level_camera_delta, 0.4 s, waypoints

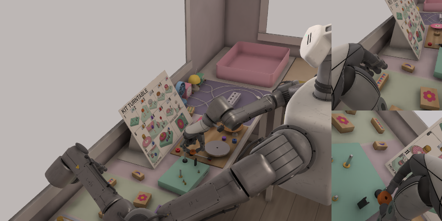R 71 1029 1371, 0 100 1, -100 0 4, 9, tips 17 35 122, 18 72 123, 7 49 68, -11 46 61. L -266 948 1106, 48 86 16, 18 7 -98, 104, tips 9 10 133, 25 -112 135, 7 -113 135, -11 -113 131. Base. Camera 1114, -2 51 86, 100 5 0

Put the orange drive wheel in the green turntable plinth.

R489502450500465500491t500507498i501493498m500499501r500500500 L500500500 B500500500
